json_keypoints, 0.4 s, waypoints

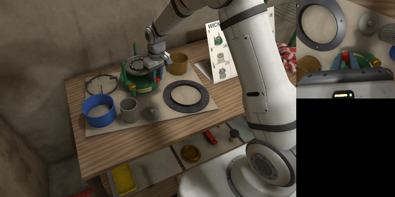R 600 67 112, 1 0 -100, -21 98 -1, 24. Base. Camera -30 349 697, 65 -24 -72, -39 -92 -5
{"arm": {"points": [598.3, 67.7, 232.1, 604.2, 45.6, 112.2, 595.0, 89.0, 112.0]}, "base": [0.0, 0.0, 0.000]}

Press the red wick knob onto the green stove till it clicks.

{"arm": {"points": [599.7, 68.0, 233.8, 606.1, 38.4, 114.0, 593.7, 96.4, 113.6]}, "base": [-0.2, 0.0, 0.000]}
